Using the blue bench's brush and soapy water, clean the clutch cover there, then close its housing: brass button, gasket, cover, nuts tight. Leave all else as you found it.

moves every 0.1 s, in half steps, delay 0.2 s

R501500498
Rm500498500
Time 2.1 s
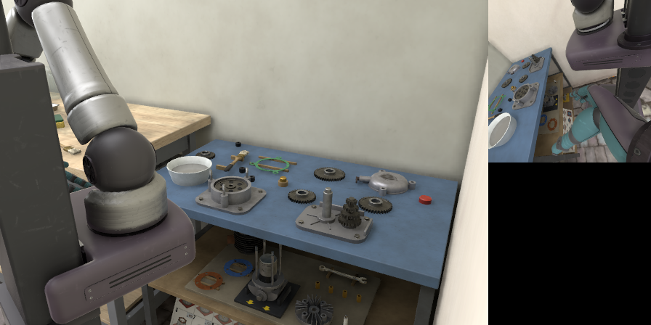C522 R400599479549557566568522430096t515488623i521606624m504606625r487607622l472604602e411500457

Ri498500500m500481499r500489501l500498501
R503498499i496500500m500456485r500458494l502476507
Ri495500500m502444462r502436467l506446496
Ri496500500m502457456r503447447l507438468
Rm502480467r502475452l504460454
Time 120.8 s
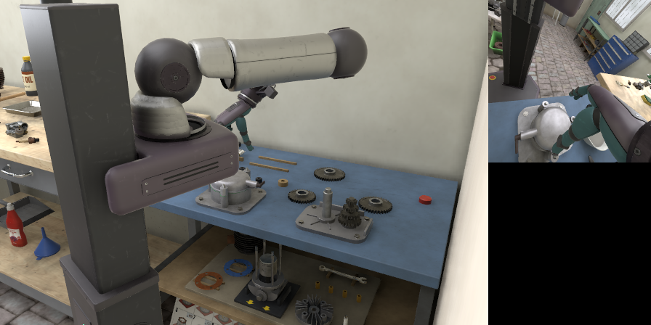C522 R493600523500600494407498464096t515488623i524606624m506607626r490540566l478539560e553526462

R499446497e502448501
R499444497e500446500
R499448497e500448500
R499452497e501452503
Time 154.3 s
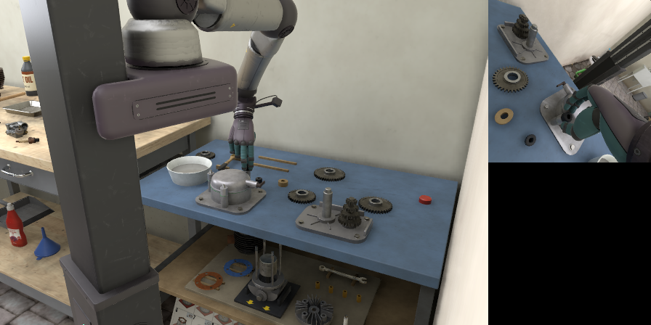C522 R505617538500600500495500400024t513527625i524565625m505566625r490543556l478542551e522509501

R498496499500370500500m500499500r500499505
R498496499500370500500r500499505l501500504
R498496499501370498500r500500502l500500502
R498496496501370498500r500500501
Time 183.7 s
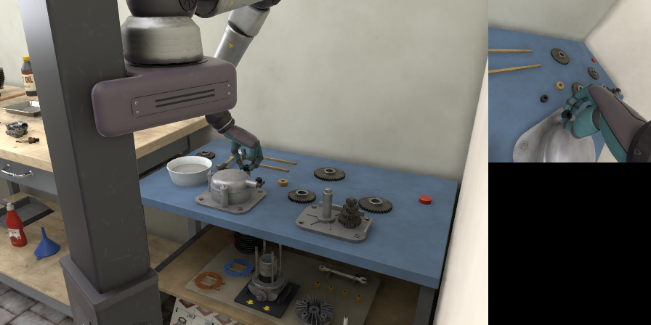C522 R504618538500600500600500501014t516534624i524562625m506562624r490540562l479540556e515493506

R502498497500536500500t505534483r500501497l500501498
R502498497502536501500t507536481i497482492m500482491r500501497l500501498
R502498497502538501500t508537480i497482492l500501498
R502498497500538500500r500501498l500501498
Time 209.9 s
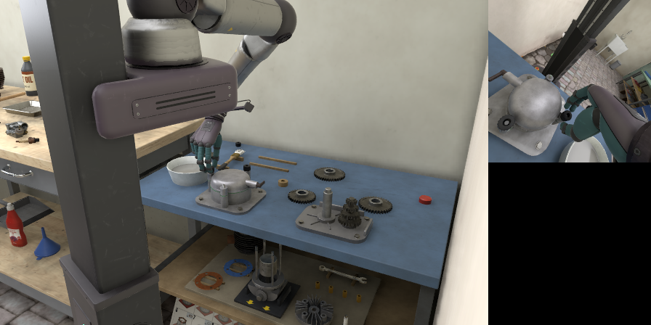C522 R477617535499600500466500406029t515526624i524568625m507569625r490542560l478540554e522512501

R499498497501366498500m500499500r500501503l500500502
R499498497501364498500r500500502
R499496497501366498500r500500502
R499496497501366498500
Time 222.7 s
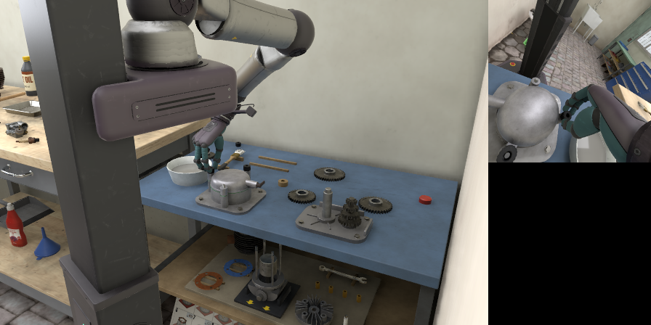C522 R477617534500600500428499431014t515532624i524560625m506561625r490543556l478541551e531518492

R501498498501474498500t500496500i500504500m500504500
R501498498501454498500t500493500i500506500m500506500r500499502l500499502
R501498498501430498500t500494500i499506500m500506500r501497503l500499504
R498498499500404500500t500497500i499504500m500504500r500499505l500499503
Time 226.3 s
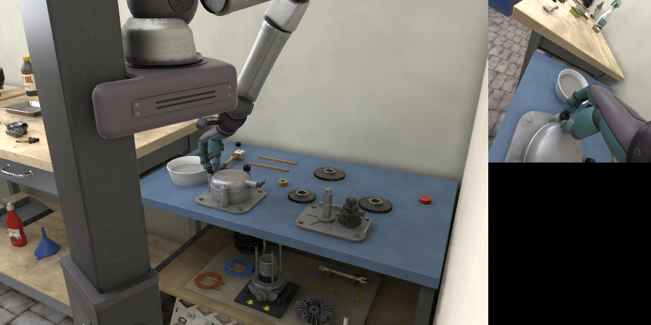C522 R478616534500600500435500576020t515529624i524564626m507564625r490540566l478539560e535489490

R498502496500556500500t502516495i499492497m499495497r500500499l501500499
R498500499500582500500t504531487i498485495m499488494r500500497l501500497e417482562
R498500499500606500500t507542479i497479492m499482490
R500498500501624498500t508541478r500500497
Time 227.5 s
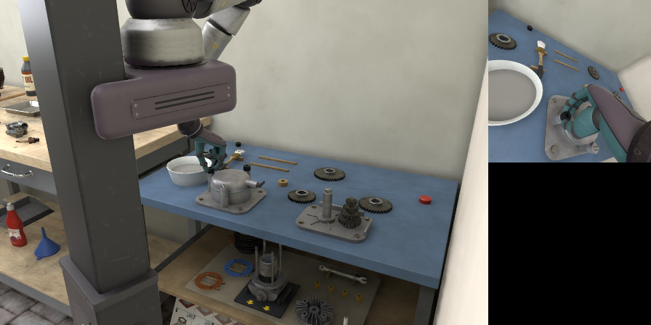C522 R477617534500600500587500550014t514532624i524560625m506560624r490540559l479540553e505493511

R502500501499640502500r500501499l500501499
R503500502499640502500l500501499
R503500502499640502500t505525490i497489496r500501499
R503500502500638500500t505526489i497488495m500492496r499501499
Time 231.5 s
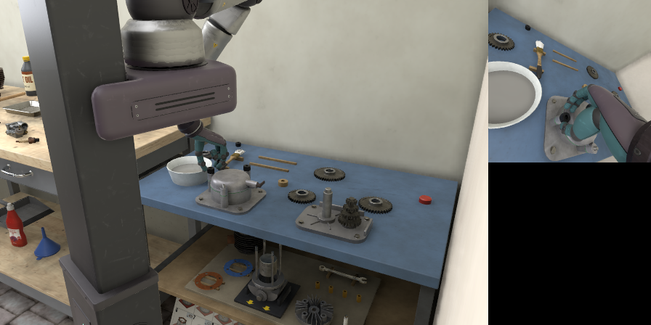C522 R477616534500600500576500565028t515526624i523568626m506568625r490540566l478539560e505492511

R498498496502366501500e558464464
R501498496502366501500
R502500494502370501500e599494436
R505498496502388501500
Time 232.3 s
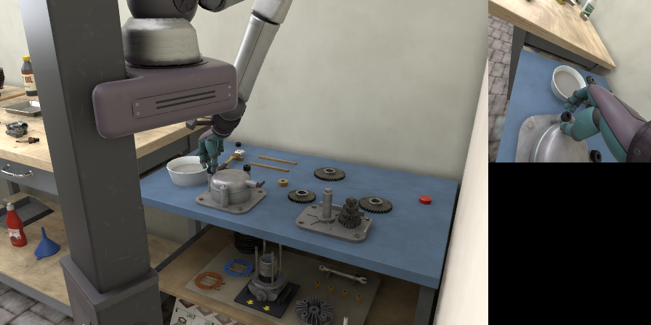C522 R477616533500600499446501584028t515526624i523568626m506568625r490540566l478539560e527484497

hold
hold
hold
R501500498502504501500t500505500i500494500m500490500
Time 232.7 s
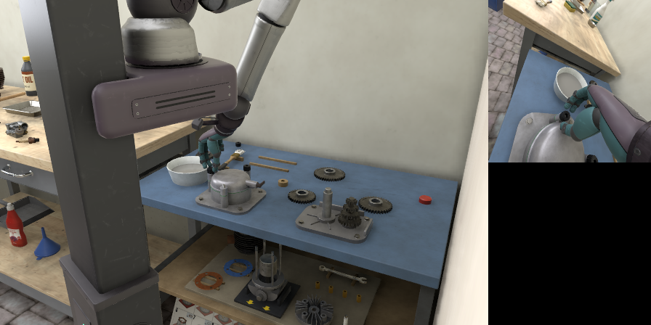C522 R478616534500600500440500580028t515526624i523568626m506568625r490540566l478539560e530486494

R501502498502510501500
R499504497500520500500t500505500i500494500m500495500
R497504498499534502500t500505500i500499500
R497502498499558502500t501506498i500496498m500496498r500500499
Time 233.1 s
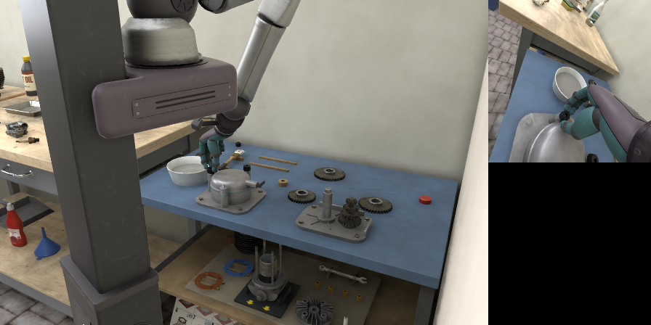C522 R478617534500600500443499582018t515530624i524564626m506561626r490540566l478539560e530486494

R497500498500584500500t503522492i498488496m499488495r500500497l501501498
R498500499500608500500t506535483i497482493m499481491e415500558
R498500499499624497500t507540480i497481493m499481490r500500497l501500497
R499498497499632497500m499481491r500500497l501500497e427526544
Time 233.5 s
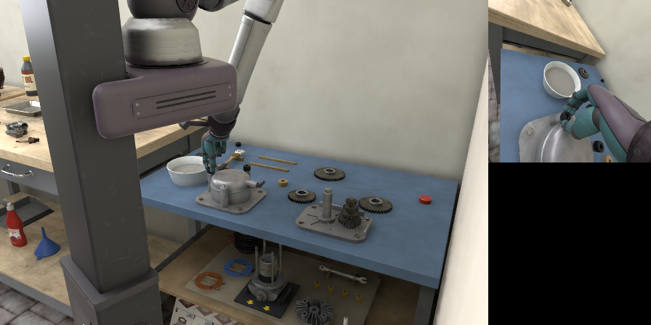C522 R477617534498600500469500595015t514531624i524561625m506560625r490540565l479539559e522484501

R499498497499634497500t507539481m498482491r500500497
R498500496498636499500t508536483i497486494m496483491r500500497l500500498
R498500499500636500500t509531487i497489496m496485493r500500497l500500498
R498500499500636500500t509527490i498491497m497487494l500500498e482554512
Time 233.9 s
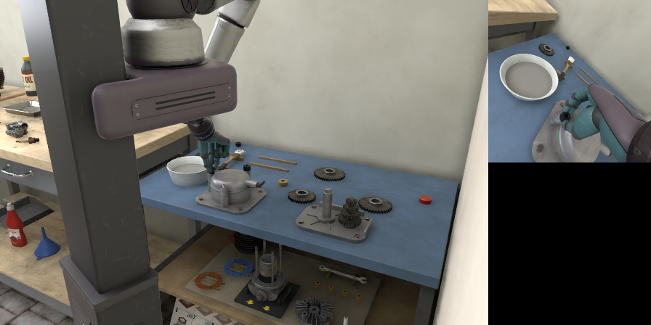C522 R478617534499600500550500586013t511531624i524558625m509559625r490540561l479540555e509487509

R500498500500636500500t509524491i498491497m501490496r500501497l500501498
R500498500499636502500t507522492i498491497m501491496l500501498
R499500502499634502500t506521493i498492497m501492497
R499500502499616502500t505520493r500501498l500501498
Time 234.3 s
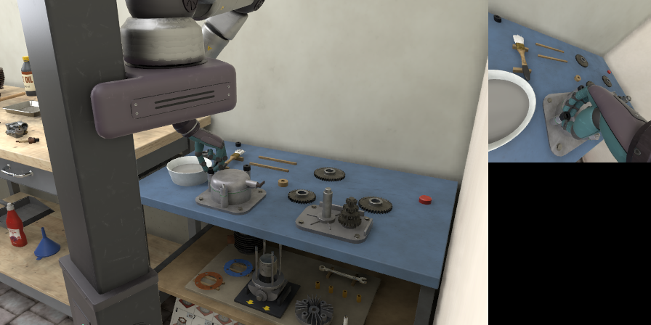C522 R477617534500600501594500534013t514531624i524560625m505558625r490540559l479540553e505496512

R499500502500592500500
R501500503500556500500l500501499
R501498503500528500500t505522492i498490496m500490495r499502499
Rt505524491i498489496
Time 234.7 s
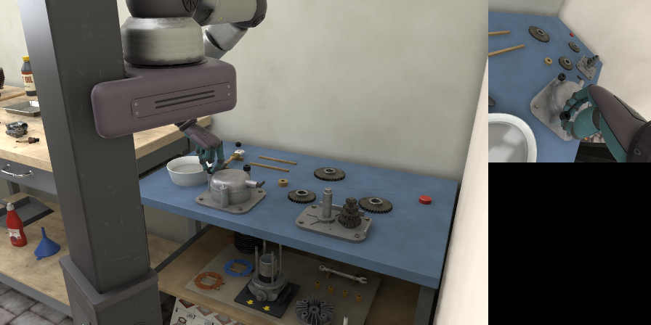C522 R477617534500600500594500466014t515531624i524561625m506559625r490542556l478541551e505504511

Rt505525491i498488496m499489495
Rt505526490m499488494
hold
R503500502503506499500t506534484i497483493m500484491
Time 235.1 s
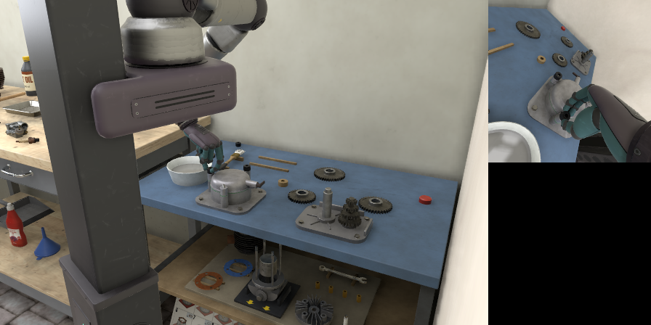C522 R477617534500600499589500455013t515532624i524561625m506559625r490543556l478542551e505506511

R503500502503518499500t506536483i497482493m500483491
R503500502502530501500
R504498505502538501500
R504498508503542499500t505535483i495483493
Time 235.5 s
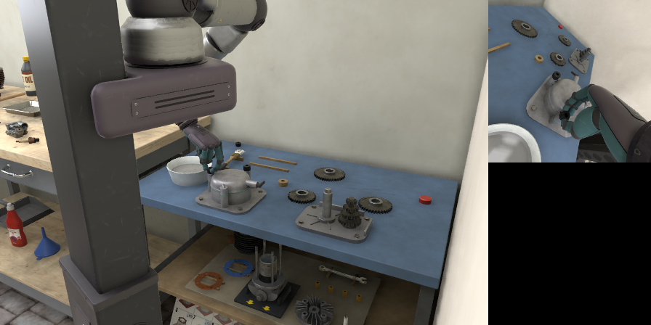C522 R477617533500600499587499450013t516532624i525560625m509559625r490543556l478542551e505506511

R504500508503544499500t507533485i496485494m495484491
R504500508503546499500t509531487i496487495m495484492
R506500506503546499500t510530487
R505500503503546499500t511530487m496484492
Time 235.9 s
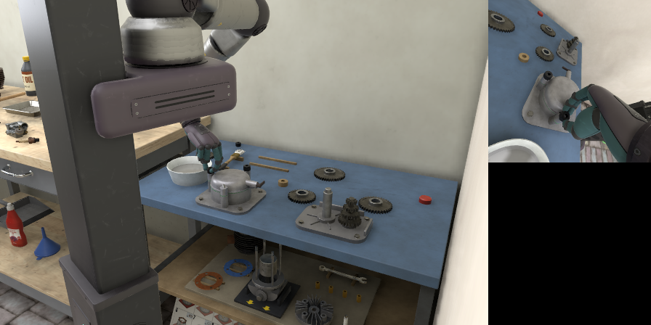C522 R477617534500600499572499431013t512532624i525560625m510560625r490543556l478542551e507509510

R505500503503546499500
R505500503503542499500
R505500503503534499500
R508500503503522499500t511531486i497484494m500487494
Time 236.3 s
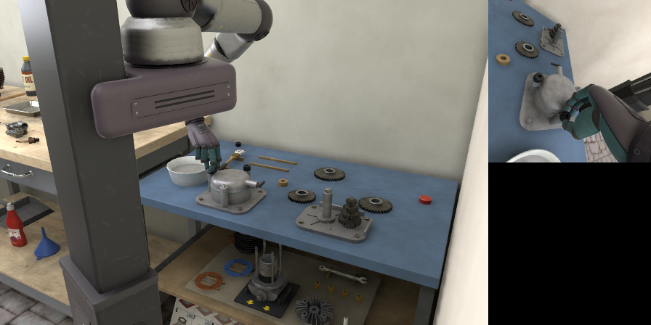C522 R477617534500600499551499414013t513532624i523561625m505558625r490543556l478542551e509511509

hold
Rt511532485i497483493m501487493
hold
hold
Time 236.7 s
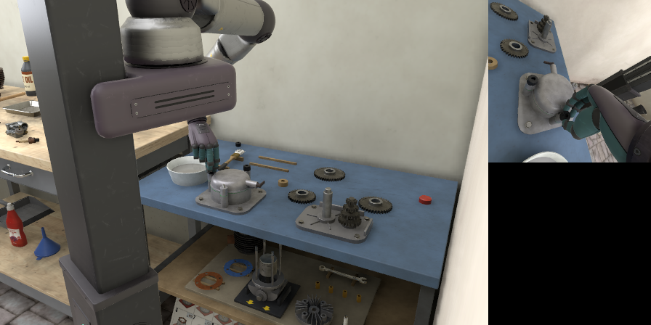C522 R477617534500600499541499409012t514532624i523561625m504557625r490543556l478542551e510513508

hold
R512500503503514499500t508531486
R512500503503524499500
R512500503501526498500
R512500503501520498500
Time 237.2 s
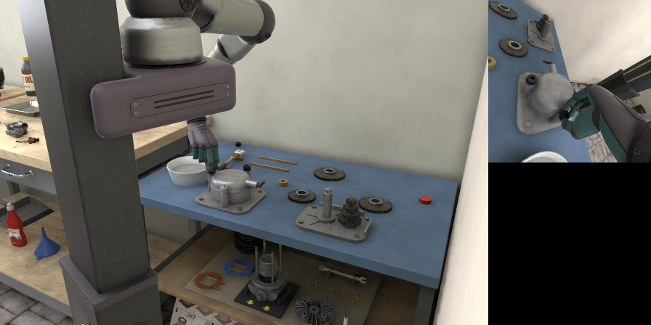C522 R476617534499600499539500408012t515532624i523562625m506557625r490543556l478542551e510513507

R512500503501518498500
R512500503502516497500
R512500503502514497500
hold
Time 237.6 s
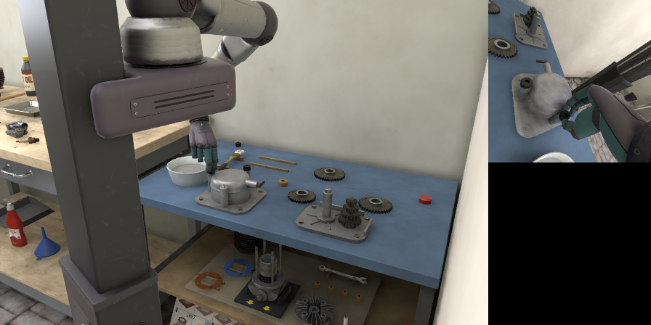C522 R476617534499600499527499404012t514532624i523561625m506557625r490543556l478542551e512514506

hold
hold
R513502502503512499500
R513502502503522499500
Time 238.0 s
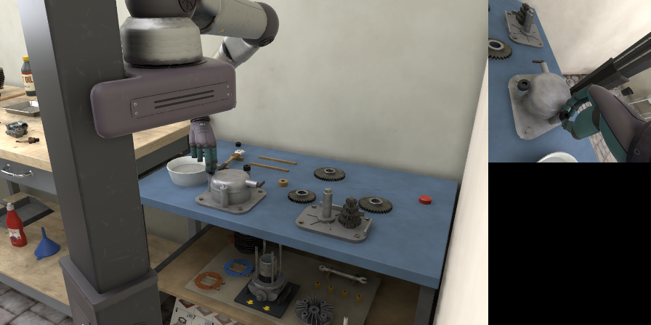C522 R476617534499600499522499402012t514532624i523561625m506557625r490543556l478542551e512514506

R513502502504526498500
R513502502502522497500t511532485
R513502502502518497500
R513502502501518498500
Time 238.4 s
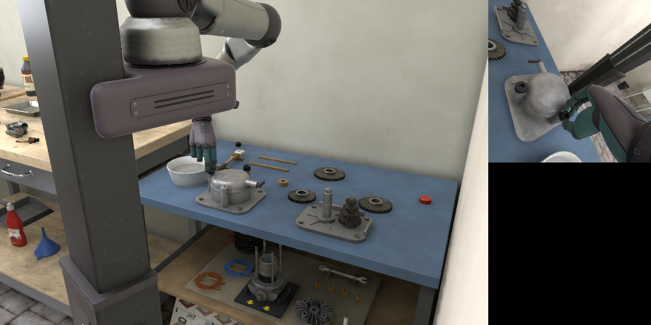C522 R476617534498600499514500401012t513532624i523561625m506558625r490543556l478542551e514515505

Rt511533484m499485492
hold
Ri498482493
hold
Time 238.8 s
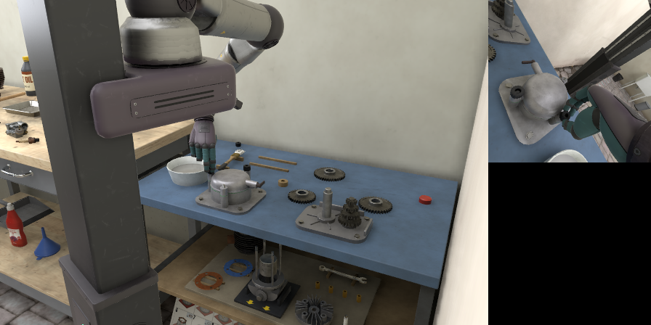C522 R477617534498600499504499400013t513532624i523561625m506558625r490543556l478542551e515516504

Rt512533484
hold
R514502500502508497500
R514502500502518497500t512532485i495484493
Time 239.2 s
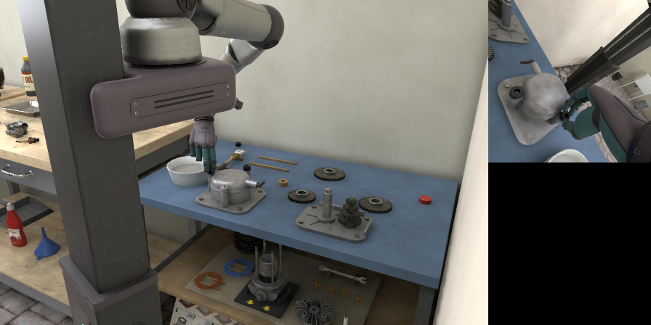C522 R476617534498600499503499400012t514532624i526560625m507558625r490543556l478542551e515516504

R514502500502524497500
R513502499501524498500
R513502499501520498500
R513502499501518498500
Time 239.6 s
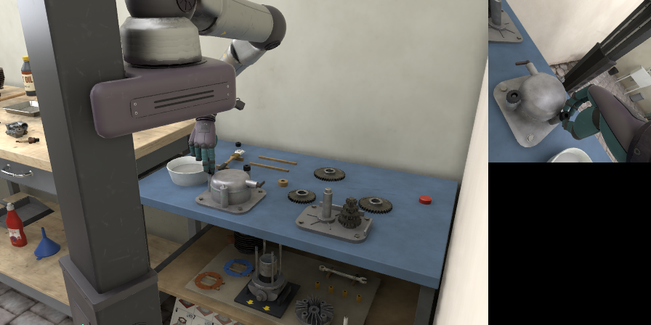C522 R476617534499600499495499400013t513532624i524560625m507558625r490543556l478542551e516516503

R513502499502516497500t514533484
hold
hold
Rt515534483i497483493
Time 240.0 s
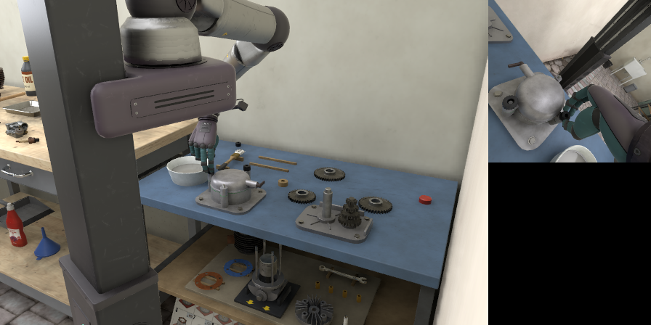C522 R477617534498600499485499401013t513532624i524560625m507558625r490543556l478542551e518517502

hold
hold
R513502499501514498500
R513502499501524498500
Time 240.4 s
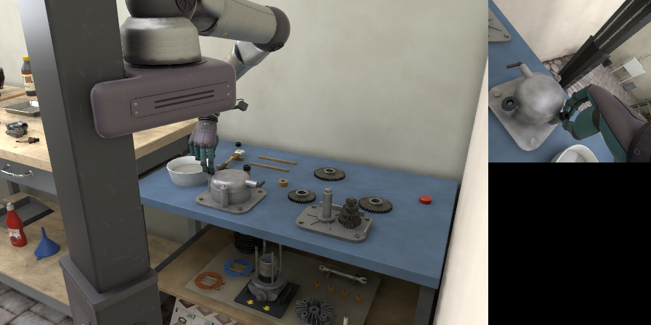C522 R477617534499600500484499401013t513532624i524560625m507558625r490543556l478542551e519517502

R513502499501526498500e516512487
R513502499501522496500t516535483m498484492e515514486
R513502499501518496500e512510489
R511502498502518497500e514504490
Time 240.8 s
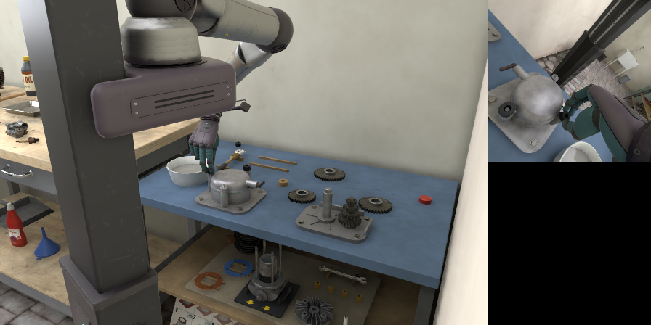C522 R477617534498600500474499403013t513532623i524560625m507559625r490543556l478542551e520517500

hold
R509502497501508498500
hold
hold
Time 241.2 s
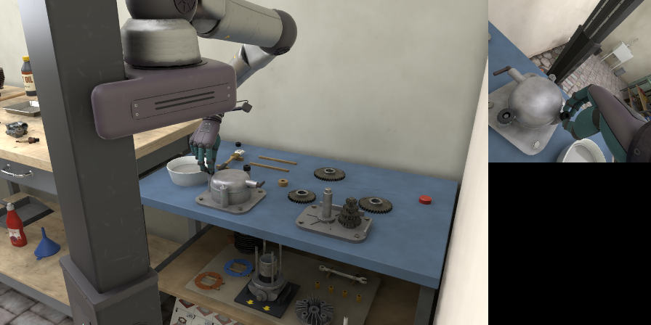C522 R477617534499600500467500406012t513532623i524560625m505558625r490543556l478542551e522518499

R509502497501514498500t517535482
R509502497501524498500
R511502495501526498500
R511502495501522498500
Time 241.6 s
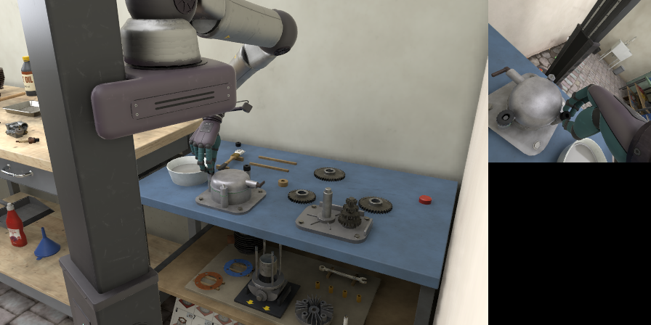C522 R477617534499600500463499407012t513532623i524560625m505558625r490543556l478542551e522518499

R511502495501520498500
R511502495501518498500
R511502495501514498500i496482492
hold
